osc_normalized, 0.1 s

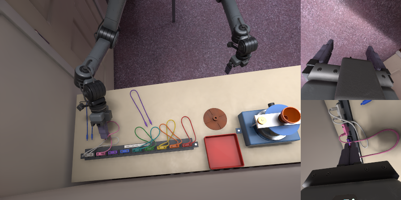R 530 -658 857, 64 -31 -71, -62 34 -71, 5. L 444 130 629, 0 0 -100, 0 -100 0, 94. Base. Camera 791 -454 1638, -37 5 -93, 43 89 -12

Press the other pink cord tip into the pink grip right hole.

[0.006, -0.046, 0.014, 0.207, -0.091, -0.242, 1.00, 0.000, 0.000, 0.000, 0.000, 0.000, 0.000, -1.00, 0.000, 0.000, 0.000]
